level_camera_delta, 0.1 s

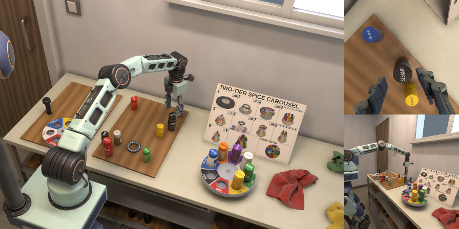R 79 1154 1274, 0 100 0, 66 0 -75, 60. Base. Camera 1302, 4 68 73, 100 -6 0

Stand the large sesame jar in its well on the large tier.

R501505500 B500500500
